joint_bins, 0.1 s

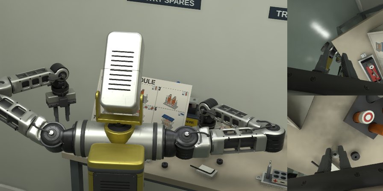R joints 116 86 -117 133 -89 88 19, 303 -324 44, 0 0 -100, 46 -89 0, 18. L joints 132 65 -115 124 -68 93 -98, 340 260 152, 0 0 -100, 46 -89 0, 32. Torso joints 357. Base. Camera -1213 -106 1078, 89 2 -46, 4 -100 3

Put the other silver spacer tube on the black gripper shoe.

128 113 133 132 135 126 145 1 128 128 128 128 128 128 128 74 128 128 128 128
